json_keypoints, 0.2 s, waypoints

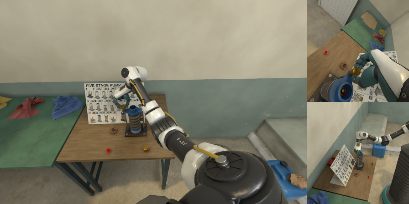R 591 -298 245, 1 0 -100, 59 81 1, 20, tips 15 29 124, 23 63 125, 6 63 125, -10 40 61, -21 41 55. Base. Head -42 41. Camera 56 -61 756, 56 -50 -65, -67 -75 0
{"arm": {"points": [589.3, -298.5, 364.6, 578.9, -314.4, 244.4, 602.3, -282.2, 244.7], "thumb": [14.5, 28.6, 124.0], "index": [23.5, 63.5, 125.0], "middle": [6.3, 63.5, 125.3], "ring": [-9.6, 40.3, 60.6], "little": [-20.8, 40.5, 54.5]}, "base": [0.0, 0.0, 0.000], "head": [-0.728, 0.709]}

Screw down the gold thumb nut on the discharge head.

{"arm": {"points": [589.5, -297.2, 363.7, 579.5, -303.1, 243.7, 601.9, -291.9, 243.8], "thumb": [16.5, 44.6, 120.0], "index": [22.5, 57.1, 123.0], "middle": [6.3, 54.5, 122.3], "ring": [-9.6, 40.3, 58.2], "little": [-20.8, 40.5, 52.5]}, "base": [0.0, -0.2, 0.000]}
